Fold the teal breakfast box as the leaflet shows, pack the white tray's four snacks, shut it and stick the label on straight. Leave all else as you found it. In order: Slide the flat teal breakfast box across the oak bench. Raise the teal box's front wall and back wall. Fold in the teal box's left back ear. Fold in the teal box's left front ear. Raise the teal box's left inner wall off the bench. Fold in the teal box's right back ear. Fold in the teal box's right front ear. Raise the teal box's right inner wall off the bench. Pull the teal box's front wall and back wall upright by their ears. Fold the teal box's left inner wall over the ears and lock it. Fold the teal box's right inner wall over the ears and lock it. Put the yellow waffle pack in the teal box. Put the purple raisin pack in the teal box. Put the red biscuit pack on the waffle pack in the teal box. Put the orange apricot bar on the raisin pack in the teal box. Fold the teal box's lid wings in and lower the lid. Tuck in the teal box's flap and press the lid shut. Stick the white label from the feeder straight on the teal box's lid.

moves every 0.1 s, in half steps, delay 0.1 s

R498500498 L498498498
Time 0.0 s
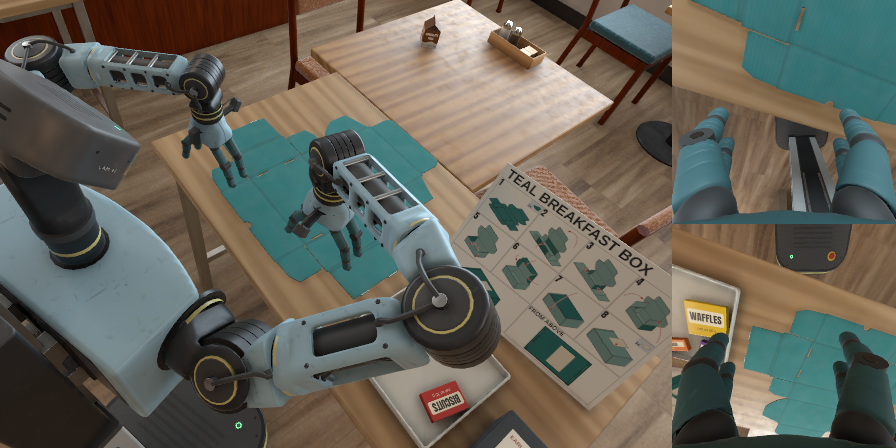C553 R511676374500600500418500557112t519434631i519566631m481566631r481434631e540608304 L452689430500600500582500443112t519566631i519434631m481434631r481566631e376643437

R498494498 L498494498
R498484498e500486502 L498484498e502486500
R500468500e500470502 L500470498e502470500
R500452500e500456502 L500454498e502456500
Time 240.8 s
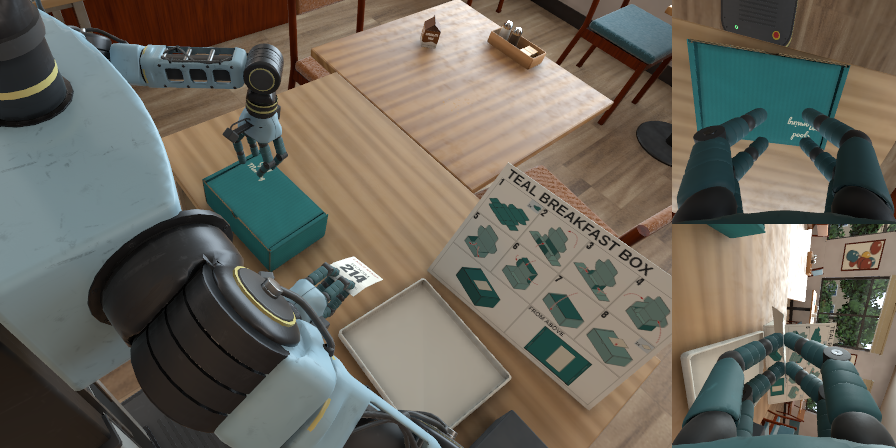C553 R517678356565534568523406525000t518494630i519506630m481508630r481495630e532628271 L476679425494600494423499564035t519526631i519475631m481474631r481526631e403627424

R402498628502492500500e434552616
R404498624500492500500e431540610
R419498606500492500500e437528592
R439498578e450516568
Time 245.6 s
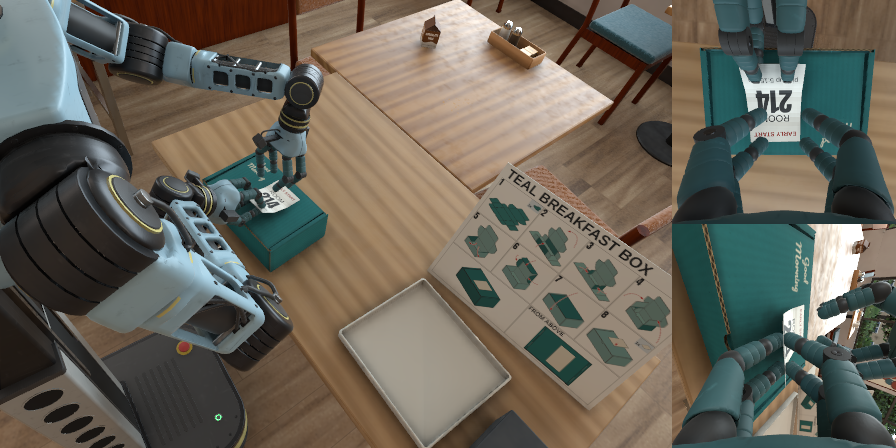C553 R476693407558562553546422542000t518494630i519506630m481507630r481495630e483642315 L487688420477595480433500574036t519526631i519475631m481474631r481526631e423631437

L501542496
L498534500
L498524500
L498520500
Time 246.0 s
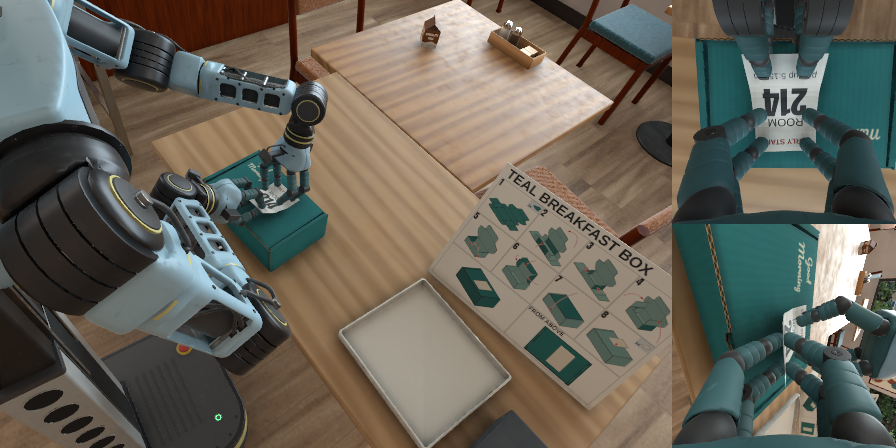C553 R476693407557564552547423543000t518494630i519506630m481507630r481495630e483643314 L489695418477595479433500574036t519526631i519475631m481475631r481527631e426631434

Lr500499500
hold
Lm500498501r500498501
hold
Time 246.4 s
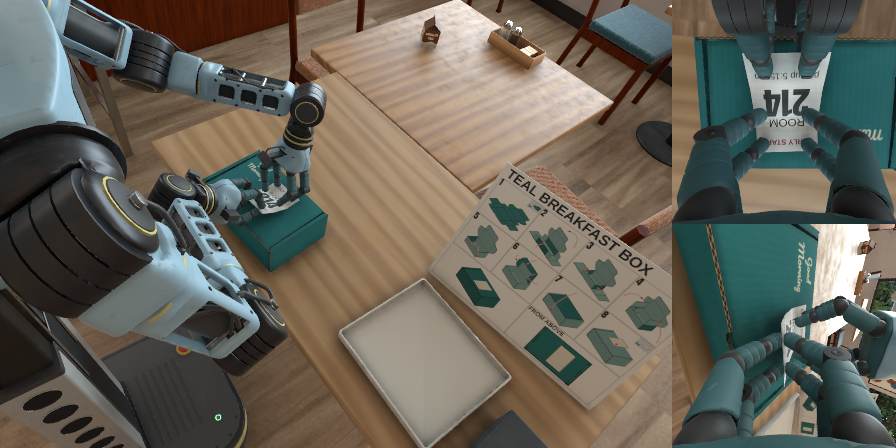C553 R475693406557564552547423543000t518494630i519506630m481507630r481495631e483642314 L489696418478595480433500574036t519526631i519475631m481476630r481528630e426631434

Lm500497502r500497502
Rt500503499i500493496m500494497r500506497
Rt500501500i500498499m500498499r500502499 Lm500496502r500496501
Rt500499500i500501500m500501500r500499500 Lr500496501
Rt500497500i500503500m500503500r500497500 Lm500496502
Rt500495500i500505500m500505500r500495500
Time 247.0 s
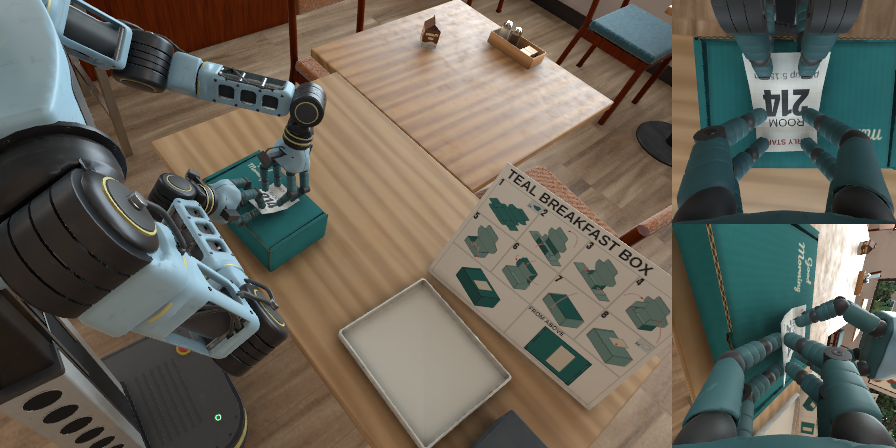C553 R475693406557564552547423543000t518493630i519507631m481508631r481494631e483642314 L489695418478596480433500574036t519526631i519475631m481475630r481527631e426631434

Rt500492500i500507500m500506500r500491500 Lm500495502r500496501
Rt500492501r500490500
Rt500493500r500491499
Rt500495500 Lm500495502r500495501
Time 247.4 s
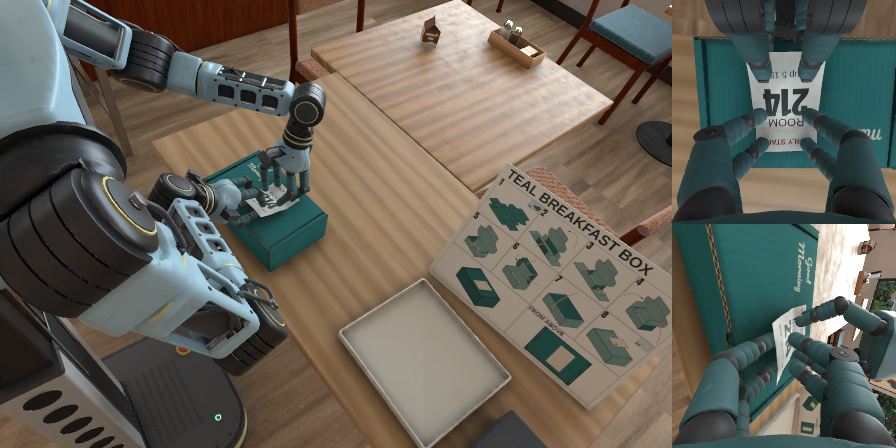C553 R475693406557564552547423543011t518485631i519513631m481513631r481486631e483642314 L489695418478596480433500574036t519526631i519475631m481475631r481527631e426631434

Rr500497499
Rt500502500i500497499m500497499r500504499
Rt500507498i500492497m500492497r500511497 Lm500494502r500495501
Rt500508498i500491497m500491497r500513497
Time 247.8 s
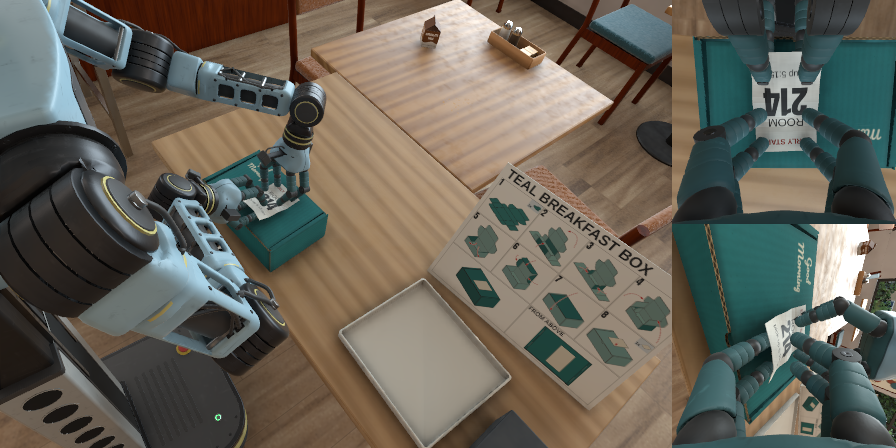C553 R476693407557564552547423543016t518481631i519514631m481514631r481481631e483642314 L489695418478596480433500574036t519526631i519475631m481475631r481526631e426631434

R498500498r500509497
R496500497498502502500t500504499i500495499m500496499r500505499e487508492
R495500495t500501500i500499500m500499500r500501500e481510489
R493498495t500499501i500501501m500501501r500499501e480512485
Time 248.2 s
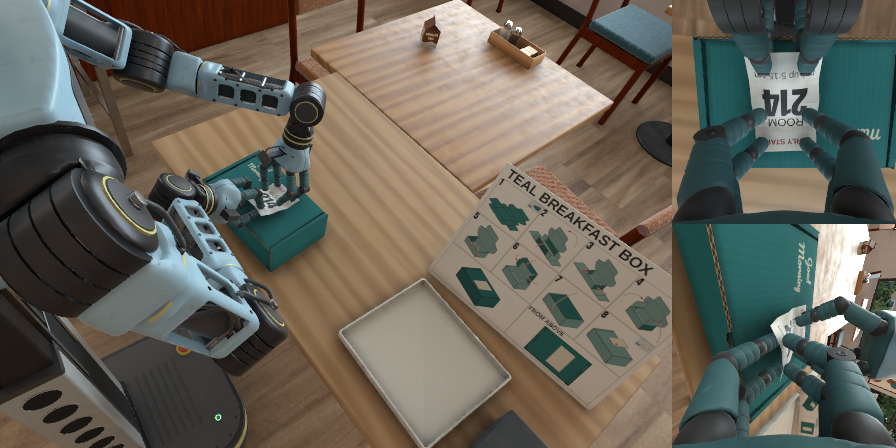C553 R475693406557564552547423543001t518489629i519506628m481507628r481491629e483643314 L488695418478596480433500574036t519526631i519475631m481474631r481526631e426631434

R493498493498500502500i500502501m500502501e482508485 Lm500494502
R491498493i500503502m500502502e482508485
R489498490m500502502e482508483
R484498486500500502500m500502501e482510481
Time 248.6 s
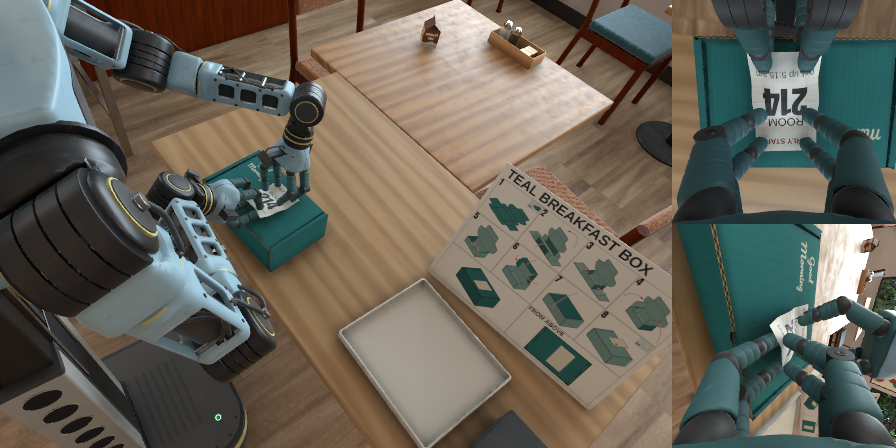C553 R475693406557565551548424544003t518488630i519507629m481508629r481489631e479644312 L489695418478596480433500574036t519526631i519475631m481473631r481526632e426631434

R484496484t501497501i500507501m500507501r500496500e486508482
R483496479498500502500i500507501m500506501r500495500 Lm500497501
R483496477 Lr500496500
R481498477498502502500t500499500r500496499
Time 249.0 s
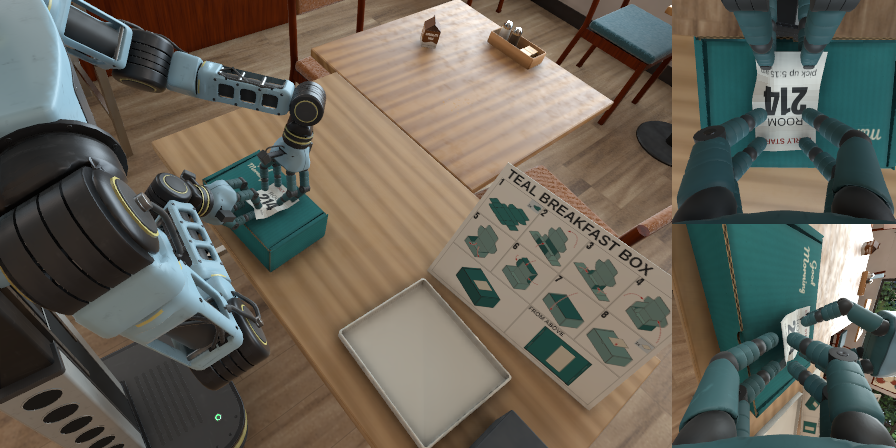C553 R473692405556565551549424544010t519486631i519512630m481513631r481487632e477645309 L489695418478596480433501574036t519526631i519475631m481472631r481525631e426631434

R491500489r500499499 Lm500499501r500498500
hold
Rr500501500
Lm500499502
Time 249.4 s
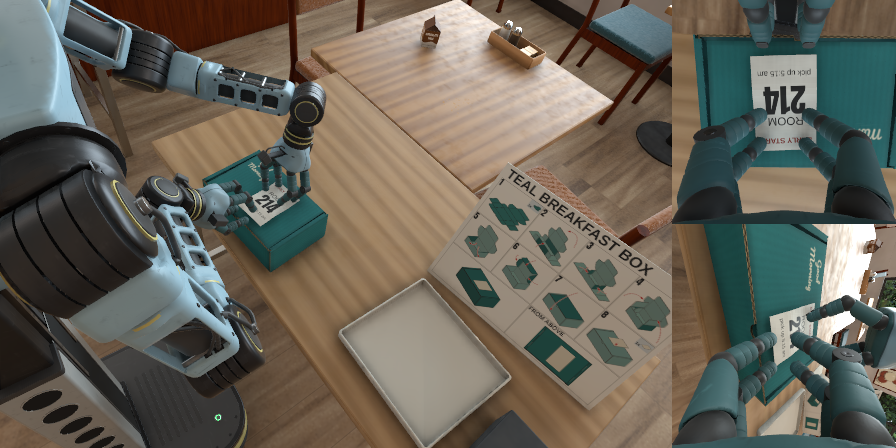C553 R470692402556566550549425544014t519485631i519515631m481515631r481484631e476646308 L489695419479596480433500574036t519526631i519475631m481472631r481525631e426631434

Lm500500502r500498501
hold
hold
Lm500500501
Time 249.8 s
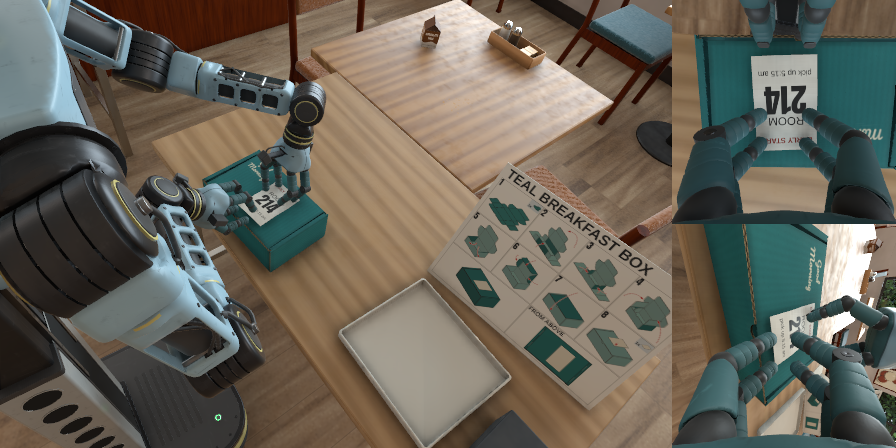C553 R470692402556566550549425544014t519485631i519515631m481515631r481485631e476646308 L489695418479596480433501574036t519526631i519475631m481473632r481526631e426631434

R506502501
hold
hold
hold
R496500497t500497500i500503500m500503500r500497500 L496510501m500501500
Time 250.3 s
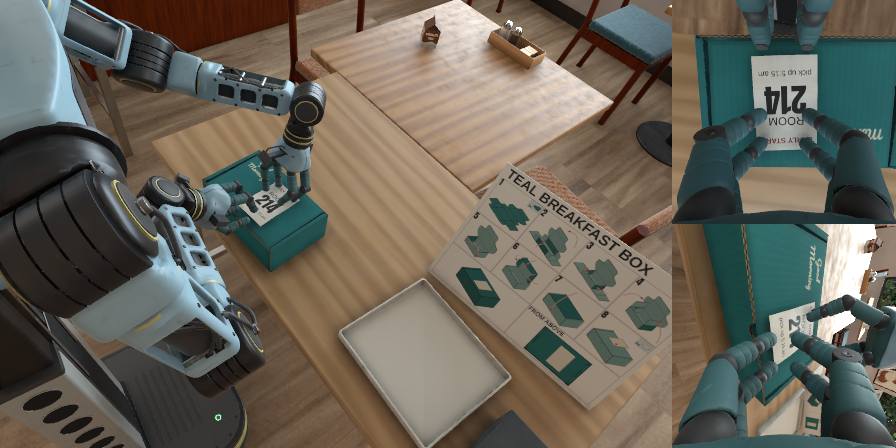C553 R471692402556566550549425544014t519485631i519515631m481515631r481485631e476646308 L489695418479596480433501574036t519526631i519475631m481473632r481526631e426631434

R491494491t500485500i500515500m500515500r500486500 L494502499502500500500r500498500
R483484476t500477500i500523500m500523500r500477500 L483504492523500479500
R481472461r500480500 L470508480545500454500m500502500
R494454441 L469512476543500453500
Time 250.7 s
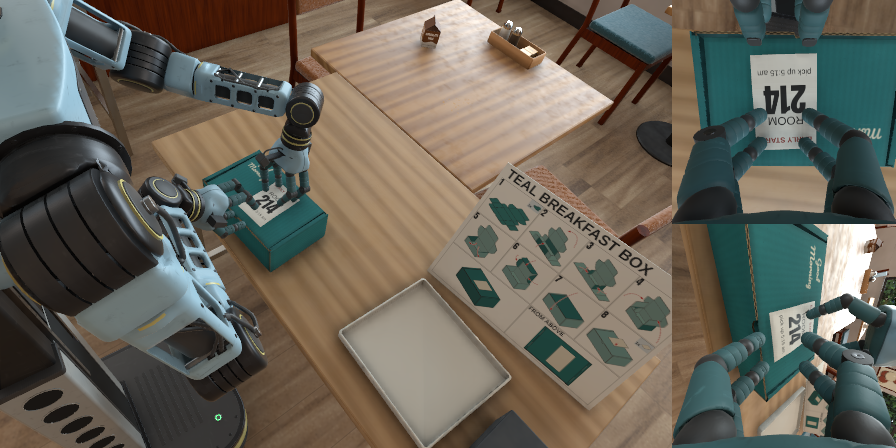C553 R470691400555567550550425544045t519469631i519530631m481529632r481471631e476646307 L489696418485598487433500574036t519526631i519475631m481472632r481525631e423632435

R514438425 L477516479r500501500
R533428418i500502500
R543430419 Lr500502500
R537444434 L498500498
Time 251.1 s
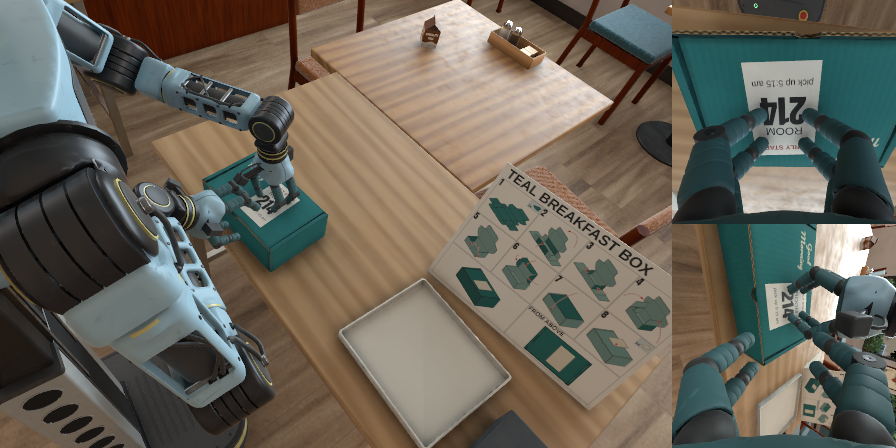C553 R471680387555567551550425545060t519462631i519538631m481538631r481462631e480644296 L486697416502600502433500574036t519527631i519475631m481475631r481525631e412636438

R526460455e530476460 L496490497m500499500
R513478476 L484490488t500498499
L473496478
L473508478
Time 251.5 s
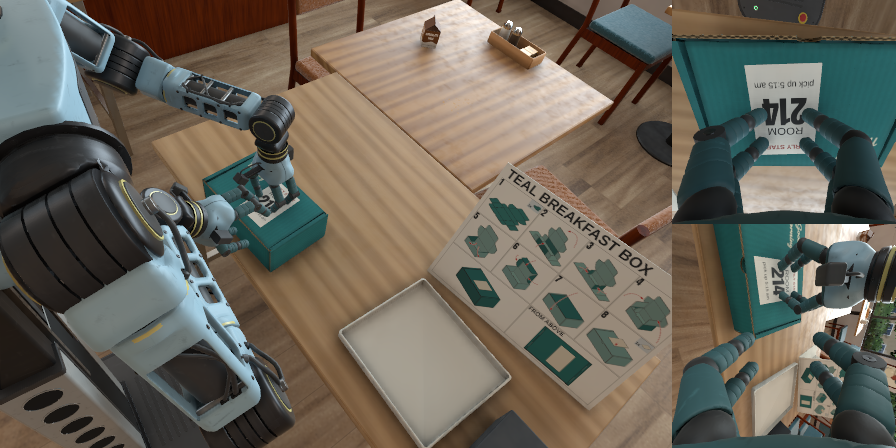C553 R476674380555567550550425544060t519462631i519538631m481538631r481462631e486640288 L485696415502600502433500574035t519526631i519475631m481475631r481526631e411636438

L482516485
L493514495
Lt500501501
L498498500
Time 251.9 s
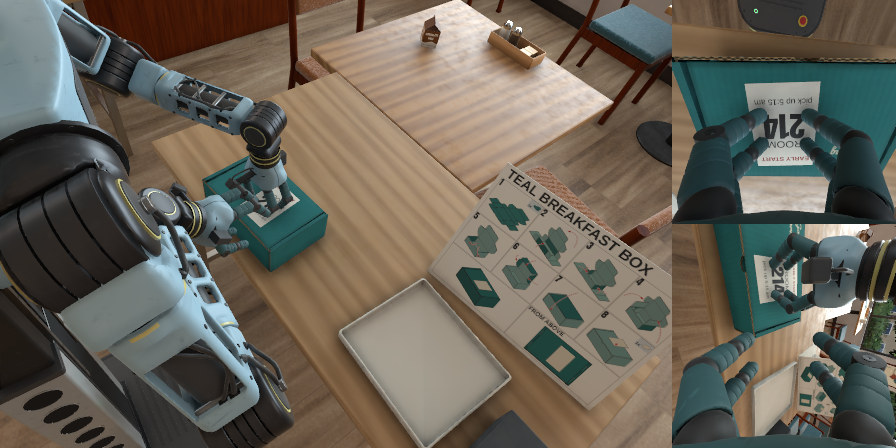C553 R476674380555566550549425544060t519462631i519538631m481538631r481462631e486639288 L482697413502600502433500574035t519525631i519475631m481475631r481526631e409637437

L496490497i500499500m500499500
L485490488
L475496478
L475508478
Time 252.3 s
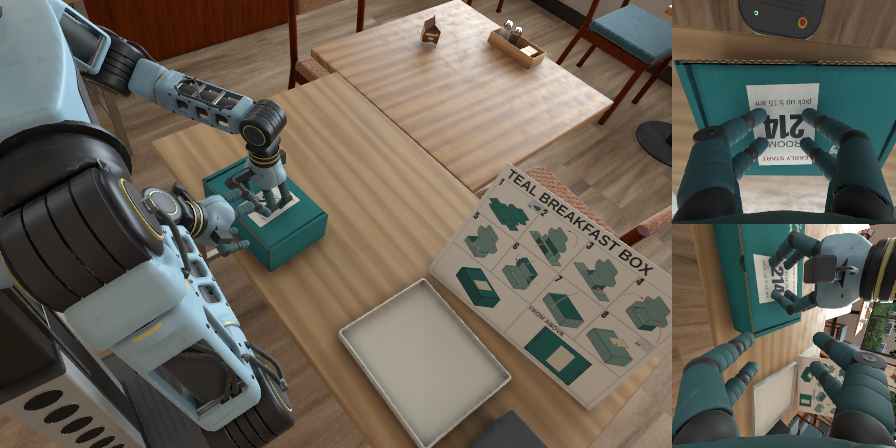C553 R476674380555567550550425544060t519462631i519538631m481538631r481462631e486640288 L480696411502600502433500574036t519526632i519474631m481474631r481526631e408638438

L484516486
L493514495
L498508498
L498498498
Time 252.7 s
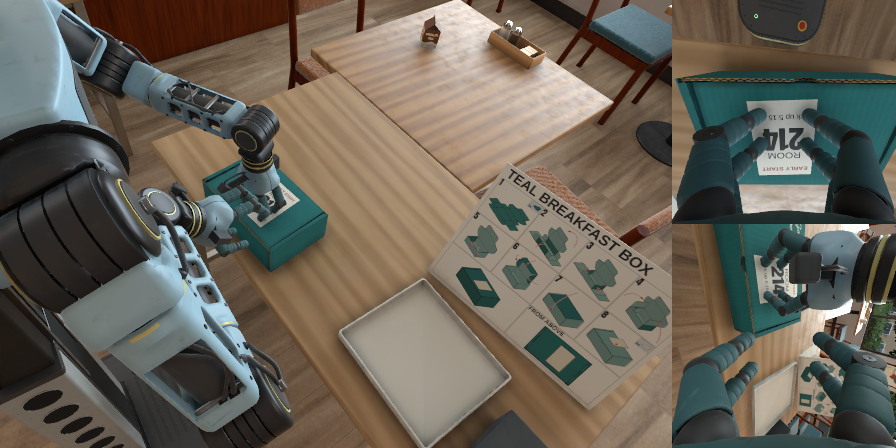C553 R476674380555566550549425544060t519462631i519538631m481538631r481462631e486639288 L479697410502600502433500574036t519526631i519474631m481474631r481526631e407638437

L498482500
L495450503t500499500r500499500
L490418511
L471404534
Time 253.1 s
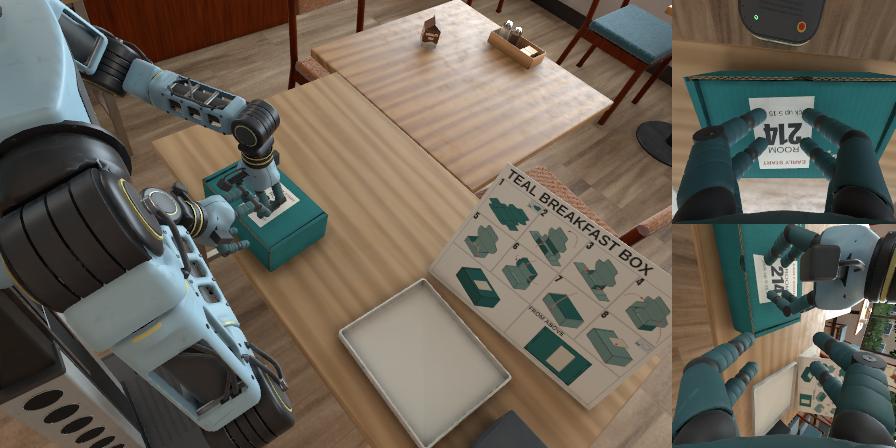C553 R476674380555566550550425544060t519462631i519538631m481538631r481462631e486640288 L478693410502600502433500574036t519526631i519474631m481474631r481526631e407638438

L449404564498500502500
L434412584
L431418592497500504500
L441436577
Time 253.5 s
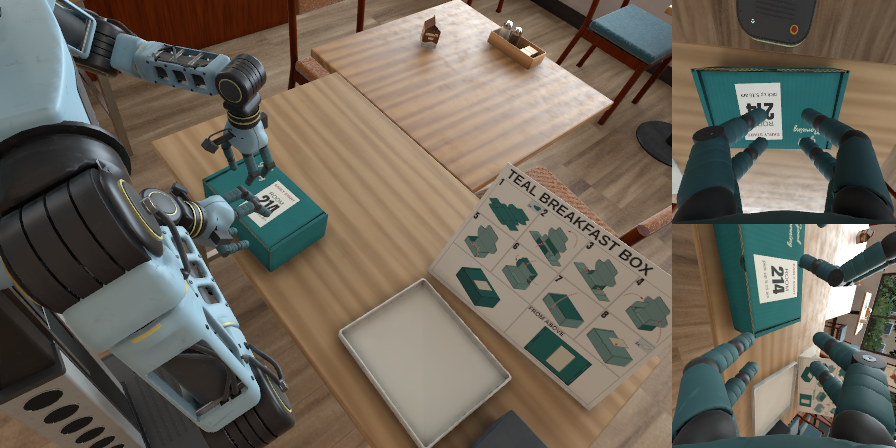C553 R476674380555566550550425544060t519462631i519538631m481538631r481462631e486639288 L471677420502600500433501574036t519526631i519474631m481474631r481526631e400634446

L456454555
L476474529
hold
hold
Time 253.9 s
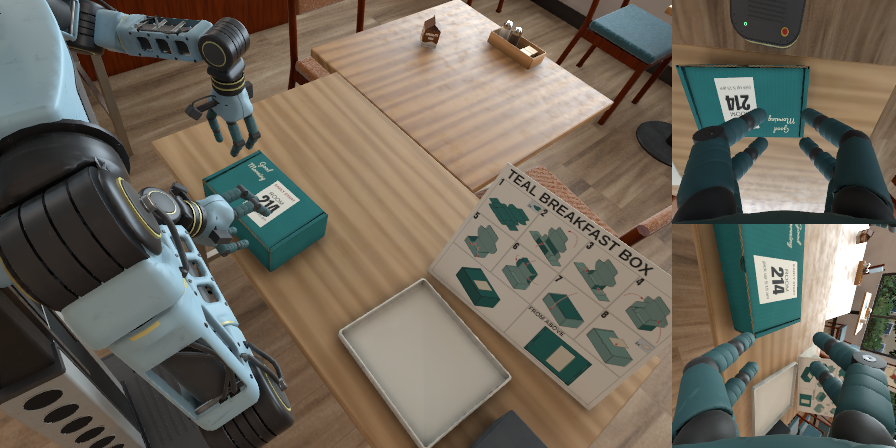C553 R476674380555566550549425544060t519462631i519538631m481538631r481462631e486639288 L464669429501600500433501574036t519526631i519474631m481474631r481526631e392628453

L498498500
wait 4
R497498495 L500498498
hold
hold
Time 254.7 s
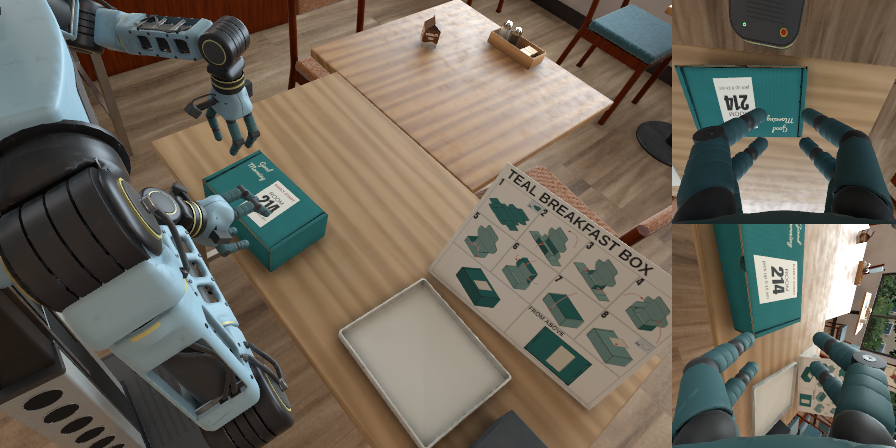C553 R476674380555566550549425544060t519462631i519538631m481538631r481462631e486639288 L463669430500600500433500574036t519526631i519474631m481474631r481526631e392628453

hold
R498500498
hold
hold
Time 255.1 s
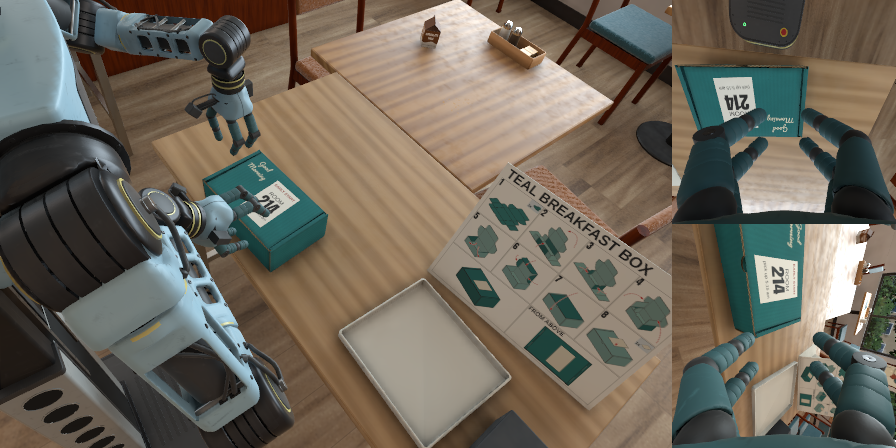C553 R476674379555566550550425544060t519462631i519538631m481538631r481462631e486639287 L464669430500600500433500574036t519526631i519474631m481474631r481526631e392628453

hold
hold
hold
hold
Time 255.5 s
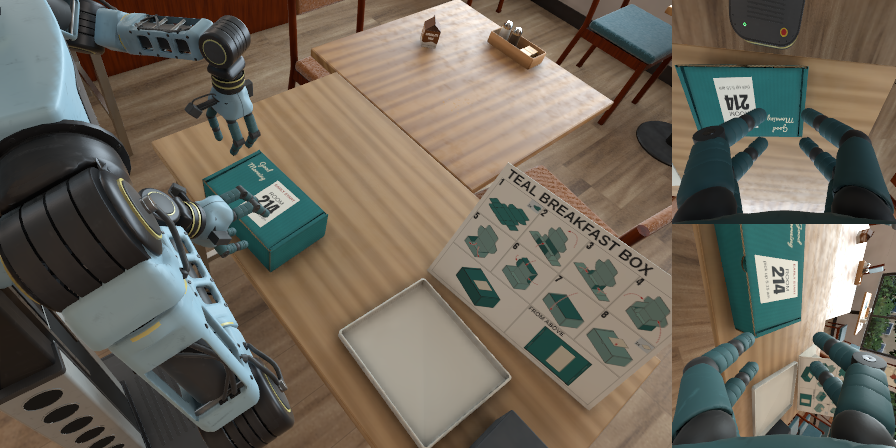C553 R476674379555566550550425544060t519462631i519538631m481538631r481462631e486639287 L464669430500600500433500574036t519526631i519474631m481474631r481526631e392628453

done
